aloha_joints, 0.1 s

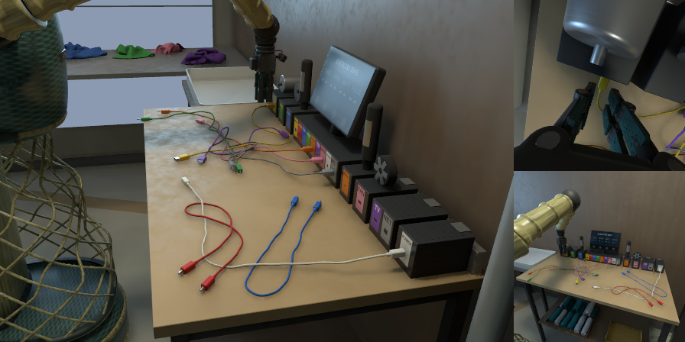R joints 113 1 48 79 -54 -58 50, 806 132 74, -1 0 -100, 14 -99 0, 24. Torso joints 660. Base. Camera 565 -1401 523, 13 89 -43, 99 -13 2
[1.974, 0.025, 0.832, 1.377, -0.934, -1.021, 0.868, 0.21, 0.660, 0.000, 0.000, 0.000]

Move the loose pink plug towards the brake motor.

[2.014, 0.074, 0.871, 1.494, -0.984, -1.024, 0.704, 0.26, 0.660, 0.000, 0.000, 0.000]
